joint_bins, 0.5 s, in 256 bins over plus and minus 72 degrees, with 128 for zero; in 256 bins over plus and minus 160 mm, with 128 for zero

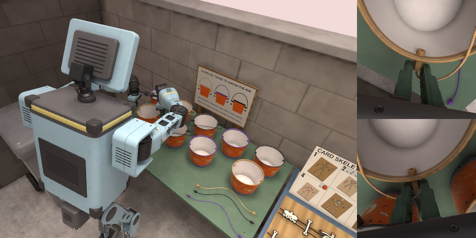R joints 91 8 -84 58 76 -87 -46, 576 -62 125, 1 -2 -100, 99 10 1, 12. L joints 90 23 -85 73 78 -87 -35, 557 145 125, -1 0 -100, -99 -11 1, 12. Torso joints 490. Base. Camera -465 -623 1081, 71 30 -64, 43 -90 5

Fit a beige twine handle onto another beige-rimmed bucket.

129 126 127 126 129 128 128 1 128 126 128 126 128 128 128 1 128 128 128 128
